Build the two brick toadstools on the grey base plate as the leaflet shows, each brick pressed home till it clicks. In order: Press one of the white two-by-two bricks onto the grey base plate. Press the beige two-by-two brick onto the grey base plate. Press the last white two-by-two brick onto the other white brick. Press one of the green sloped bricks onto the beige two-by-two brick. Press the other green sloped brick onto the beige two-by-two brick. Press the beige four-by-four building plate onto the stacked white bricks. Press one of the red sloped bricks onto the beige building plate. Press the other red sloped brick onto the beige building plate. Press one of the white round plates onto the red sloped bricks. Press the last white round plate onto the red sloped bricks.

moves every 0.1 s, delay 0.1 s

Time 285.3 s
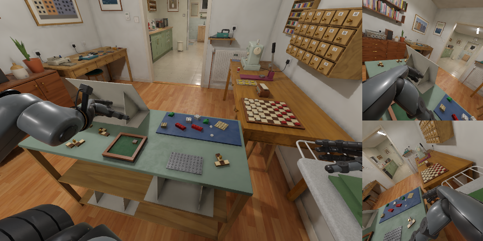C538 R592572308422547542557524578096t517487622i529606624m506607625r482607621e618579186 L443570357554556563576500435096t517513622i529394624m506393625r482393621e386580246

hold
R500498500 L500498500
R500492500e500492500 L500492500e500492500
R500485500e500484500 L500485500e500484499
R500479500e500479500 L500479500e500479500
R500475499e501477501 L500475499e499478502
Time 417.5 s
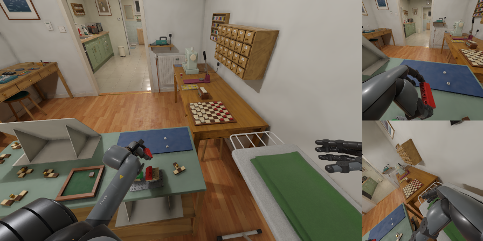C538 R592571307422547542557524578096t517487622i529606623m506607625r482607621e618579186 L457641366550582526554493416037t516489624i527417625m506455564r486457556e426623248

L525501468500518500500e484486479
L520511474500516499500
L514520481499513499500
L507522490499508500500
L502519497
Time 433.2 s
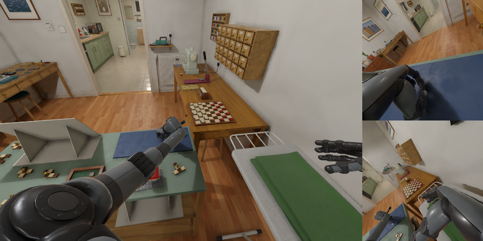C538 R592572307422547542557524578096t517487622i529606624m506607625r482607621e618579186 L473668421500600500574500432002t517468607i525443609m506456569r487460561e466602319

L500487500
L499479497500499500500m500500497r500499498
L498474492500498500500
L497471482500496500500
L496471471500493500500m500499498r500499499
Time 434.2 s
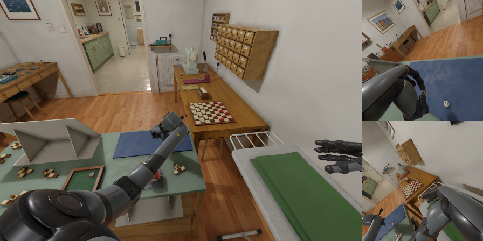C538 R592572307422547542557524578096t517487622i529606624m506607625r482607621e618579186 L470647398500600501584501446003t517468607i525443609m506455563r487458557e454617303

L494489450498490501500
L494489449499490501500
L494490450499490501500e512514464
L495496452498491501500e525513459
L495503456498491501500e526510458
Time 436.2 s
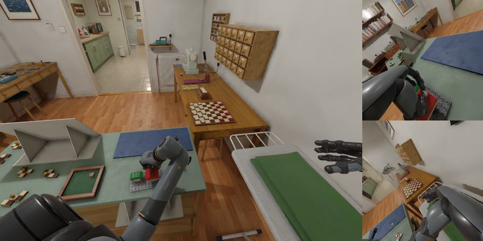C537 R592572307422547542557524578096t517487622i529606624m506607625r482607621e618579186 L465652356499600501596502472003t517468607i525443609m506455563r487458557e460629267

hold
hold
L501500500
L501500501
L500500502
L498500501
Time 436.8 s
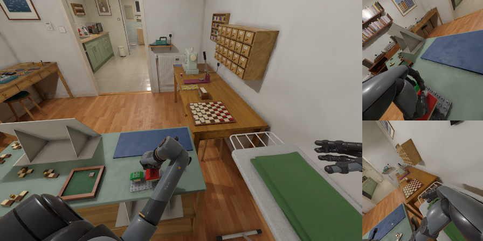C538 R592572307422547542557524578096t517487622i529606624m506607625r482607621e618579186 L465652356499600501596502472003t517468607i525443609m506455563r487458557e461629267

hold
L499501499
L500503499
L501504499
L501505498
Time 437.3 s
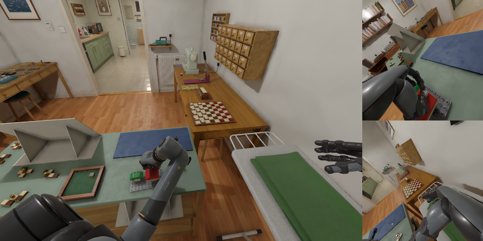C537 R592572307422547542557524578096t517487622i529606624m506607625r482607621e618579186 L465652356499600501596502472003t517468607i525443609m506455563r487458557e460629267

L500505498
hold
L500504499
hold
L500502500
L500501500
hold
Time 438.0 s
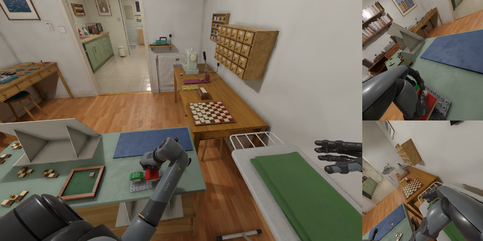C537 R592572308422547542557524578096t517487622i529606624m506607625r482607621e618580186 L465653356499600501596502472003t517469607i525443609m506455563r487458557e460629266

L500501500
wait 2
Lt501498499i500503498
Lt500499500i500501500
Lt500501500i500499500
Lt500502500i500498500
Lt500503500i500497500
Lt500504500i500496500
Lt500504500i500496500
Lt500501500i500495500m500501504r500501504
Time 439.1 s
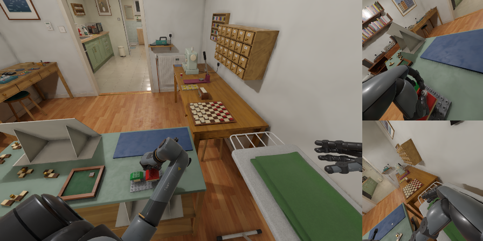C538 R592572307422547542557524578096t517487622i529606623m506607625r482607621e618579186 L465653356499600501596502472007t517471607i525440609m506455563r487458557e461629266

L500499500t500499500m500502507r500501505
Li500498500m500501509r500501505
Lr500501506
Lm500499505
L500494500r500500504
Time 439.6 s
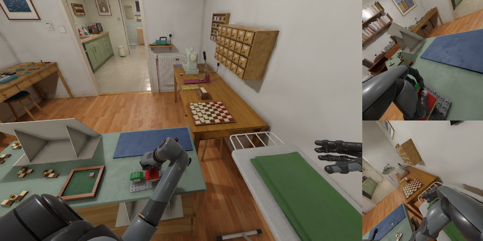C538 R592572307422547542557524578096t517487622i529606624m506607625r482607621e618579186 L465653356499600501596502472009t517472607i526436609m506457572r487459563e461629266

L500483500
L502475508t500499500i500501500m500500501r500500501
L505472523500502500500
L509479537500503500500
L512492547500503500500e508489544
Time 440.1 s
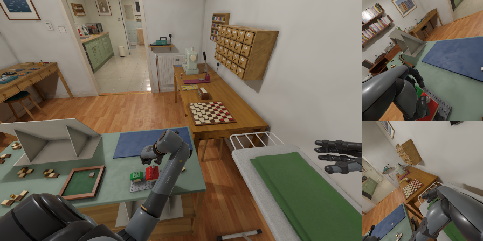C537 R592572308422547542557524578096t517487622i529606624m506607625r482607621e618579186 L466644360499600501596501471009t517471607i525436609m506456575r487460567e463628273

L514502552500503499500e508486544
L513507553500503499500e509483542
L513511552500504500500
L513515551500504500500
L512521545501503499500
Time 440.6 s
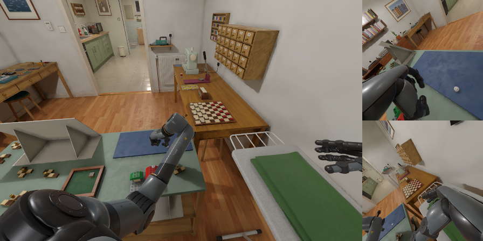C538 R592572307422547542557524578096t517487622i529606624m506607625r482607621e618579186 L473644387499600500594501466008t517471607i525437609m506456575r487460567e468619297

L509528535501503499500
L505530522
L502525509
L501517501
hold
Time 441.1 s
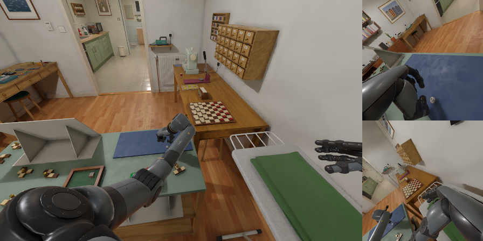C538 R592572307422547542557524578096t517487622i529606623m506607625r482607621e618579186 L477657403500600499593500462008t517471607i525437609m506456575r487460567e472611308

hold
hold
hold
L500509498t500503500i500497500
L501517496
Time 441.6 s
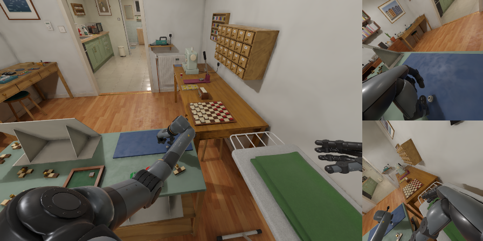C538 R592572307422547542557524578096t517487622i529606624m506607625r482607621e618579186 L477659403500600500593500462008t517471607i525437609m506456575r487460567e472611308

L501519497
L501516498
L501512499
L500509500
hold
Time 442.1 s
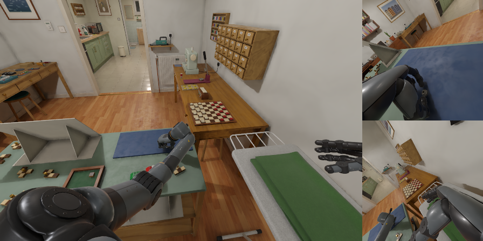C538 R592572307422547542557524578096t517487622i529606624m506607625r482607621e618579186 L478668402500600500592500462012t517474607i526434609m506456575r487460567e472612307

hold
hold
Lt500496500i499505500
hold
Lt500496500i499505500
Li499505500
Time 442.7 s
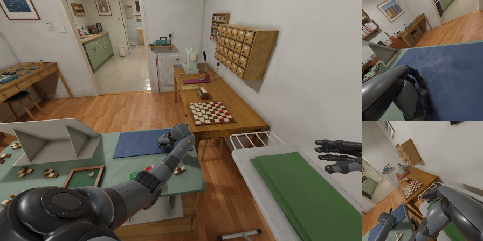C538 R592572307422547542557524578096t517487622i529606624m506607625r482607621e618579186 L478669402500600500592500462008t517471607i525437609m506456575r487460567e472612307

Lt500498500i499505500
Li499505500
Lt500502500i500501499
Lt501499499i500502498m500500499r500500499
Lt501497498i500503497m500500497r500500497
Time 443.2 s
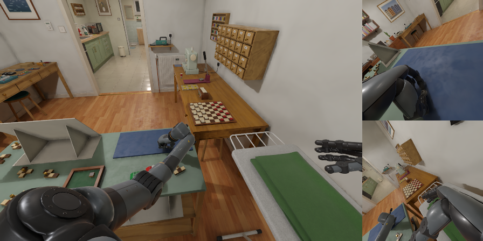C538 R592572307422547542557524578096t517487622i529606624m506607625r482607621e618579186 L478668402500600500592500462004t517470608i525442609m506456575r487460567e472612307

hold
Li500503499m500500497r500500497
Lm500500497r500500497
Lt501496499i500504499m500500497r500500497
Lm500500497r500500497
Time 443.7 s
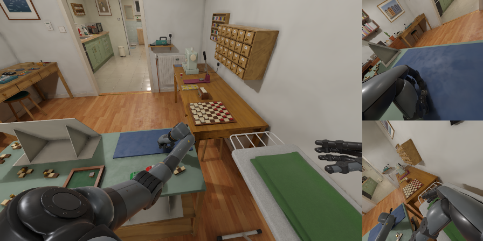C538 R592572307422547542557524578096t517487622i529606624m506607625r482607621e618579186 L478669402500600500592500462003t517469607i525443608m506456571r487460563e472612307

Lm500500497r500500497
L500497500
L500491500t501495499i500505498m500500497r500499498
L499482498
L498474494
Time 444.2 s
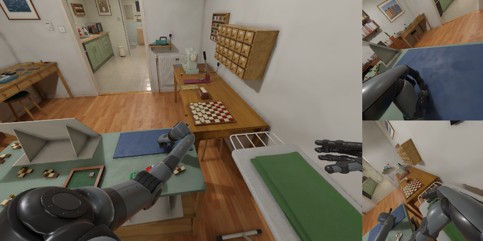C538 R592572307422547542557524578096t517487622i529606624m506607625r482607621e618579186 L478667402500600500593500462003t517469607i525443609m506456566r487460559e472612307

L496469484500499500500m500499498r500499498
L494469472500498500500
L491472461
L489477453499498501500
L488482449499497501500e488518464
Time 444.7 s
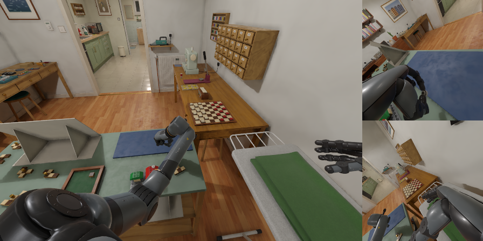C538 R592572307422547542557525578096t517487622i529606623m506607625r482607621e618579186 L475651391500600501593500464003t517469608i525443609m506455564r487458557e469619297

L488485448499497501500e488516463
L488487448499497501500e490514462
L488487448499497501500
L488489449
L488494450499498501500e499505457
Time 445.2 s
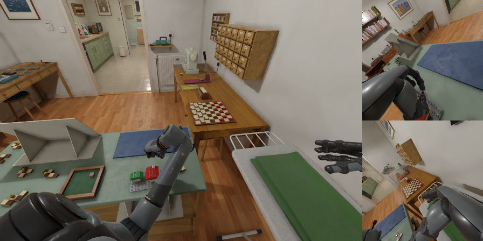C538 R592572307422547542557525578096t517487622i529606624m506607625r482607621e618579186 L469643363499600501595501468003t517469608i525443609m506455564r487458556e463628276

L490503457499497501500e497503461
L494514470e485502472
L497521483499499500500e478501485
L498520493e483500494
L499514499e493500498
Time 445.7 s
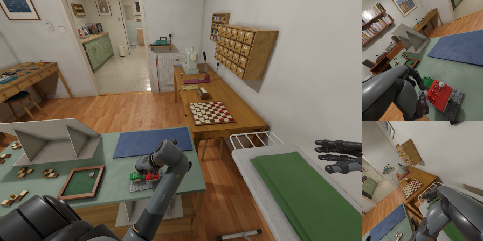C537 R592572308422547542557524578096t517487622i529606624m506607625r482607621e618579186 L464646344499600501596502471003t517469608i525443609m506455564r487458556e457630258

L501506500499500500500e499500500
hold
hold
hold
L498502501
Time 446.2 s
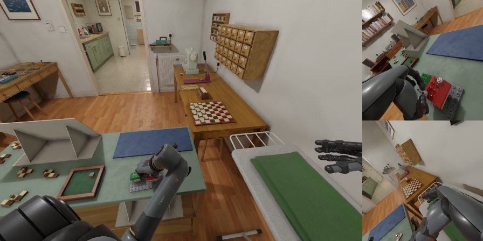C537 R592572307422547542557524578096t517487622i529606624m506607625r482607621e618579186 L464650343499600500596501471003t517469608i525443609m506455564r487458556e455630257

L497504501
L498505501
L499504500
hold
L499501499
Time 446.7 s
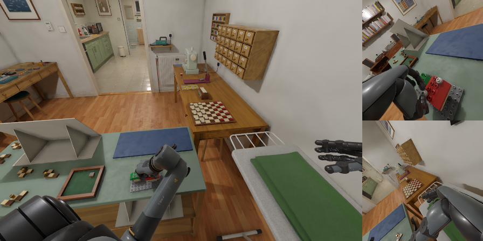C538 R592572307422547542557524578096t517487622i529606624m506607625r482607621e618579186 L464652343499600500596501471003t517469608i525443609m506455564r487458556e454630257

L500500499
L501500499
L501500500
L501500501
L500500502
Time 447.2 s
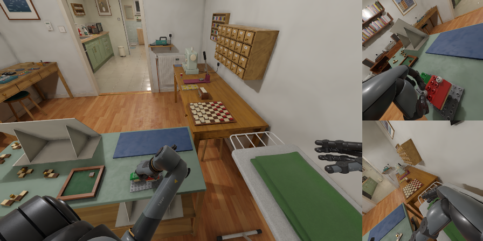C538 R592572307422547542557524578096t517487622i529606624m506607625r482607621e618579186 L464652343499600500596501471003t517469608i525443609m506455564r487458556e454630256

hold
L499500500
L498500499
L499501499
L501502500
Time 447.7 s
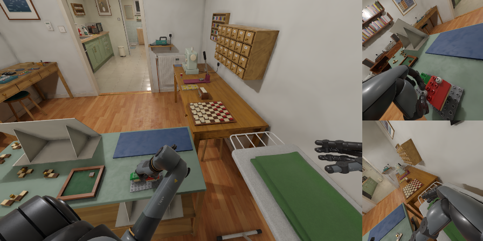C538 R592572307422547542557524578096t517487622i529606624m506607625r482607621e618579186 L463652343499600500596501471003t517469608i525443609m506455564r487458556e454630257

L501504500
L500505500
L500505500
hold
hold
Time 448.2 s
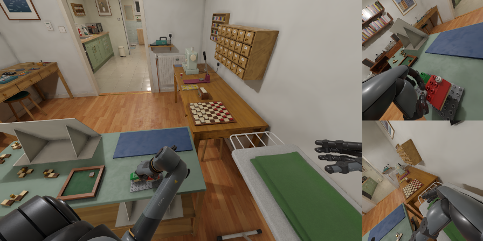C537 R592572308422547542557524578096t517487622i529606624m506607625r482607621e618579186 L464653343499600500596501471003t517469607i525443609m506455564r487458556e454630256

hold
L500502501
L500500500
hold
hold
hold
